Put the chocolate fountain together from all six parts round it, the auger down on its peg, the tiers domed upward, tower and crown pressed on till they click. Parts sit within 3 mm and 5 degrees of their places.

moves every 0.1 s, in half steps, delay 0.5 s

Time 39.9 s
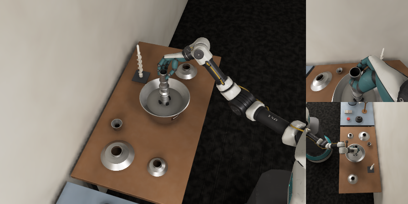C552 R496778502458576451420495560028t523526624i520568625m504568625r488560620l472562609e584784461

R500496498t498537485i500478493m500487496r500498500
R500492496t499514497i500492499m500495499r500499500
Rt501500500i500501500m500501500r500501500l500501500
Rt501498499i500504500m501504500r500504500l500504500
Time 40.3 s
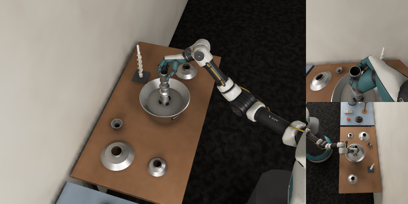C552 R496779502457576451420494560027t524526624i520568625m504568625r488560620l472562609e585784461

R502496496500500500500t501497499i500506500m501506500r500506500l500506500
Rt497487499i500516499m500516499r500519501l500516500
Rt493486500i501511500m500511500l499516500
Rt493491501r500514501l500515500
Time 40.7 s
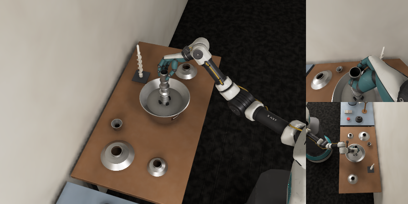C552 R496778502460577450420498560030t523523625i520568626m504568625r487559620l472562609e583783461

Rt495499500i501500500r500507500l501508499
Rt497503500m500499500
hold
hold
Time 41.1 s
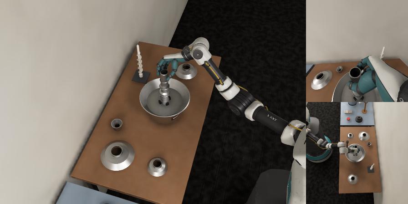C552 R496778502460576450420498560054t521512624i520581625m504581625r487575621l472576610e583783461

R517490515498500498500
R532484537498500496500
R538478548
R538478544498500500500t500495500i500506500m500506500r500506500l500505500
R531474527496506502500t500483500i500518500m500518500r500518500l500515496
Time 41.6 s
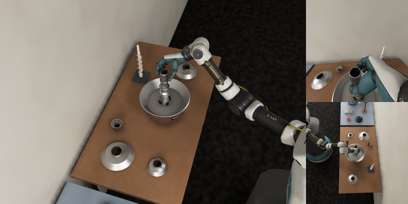C552 R496778502460576450420498560055t515512624i521581625m504581625r487582621l473584609e583783461

R520468509492514506500t500481500i500519500m500519500r500518500l500515495
R507450482490518508500t500486500i500513500r500513500
R498430458488520511500
R489418440488520511500
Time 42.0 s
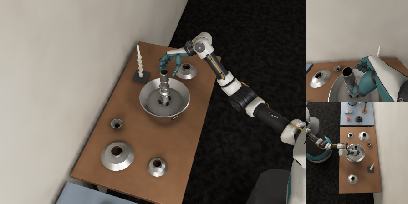C552 R502775510461576449420500560054t515512624i521581625m504581625r487582621l473584609e585775464

R485418437490516510500
R481418435492514508500
R481422435492512508500
R483430441494510506500
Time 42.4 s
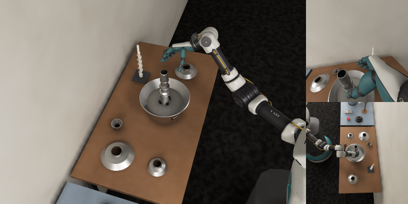C552 R505766511452571449427500568093t515493624i521601626m504600625r487601622l472600604e589778466

R488444453496508504500
R495466470
R499488488500500502500
R502496498
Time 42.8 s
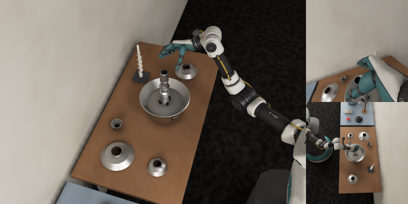C552 R501749498441564451436500577093t515493624i521601626m504601625r487601622l472600604e582778462

hold
R502498498
R498512496e498514502
R496532496500500498500e494534506
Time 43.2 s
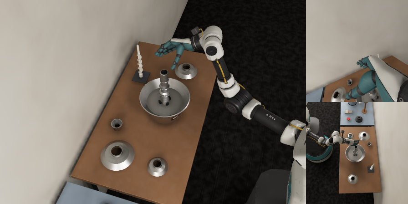C552 R498739490437561452440500580093t515493624i521601626m504601625r487601622l472600604e578776458

R496548498e494550510
R500540500e497550512
R506522498e495540512
R510500494500500502500e496520510
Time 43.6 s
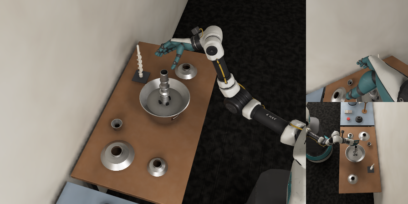C552 R498740490436561452440500580093t515493624i521601626m504601625r487601622l472600604e578777459

R508490494
R506488496
hold
hold
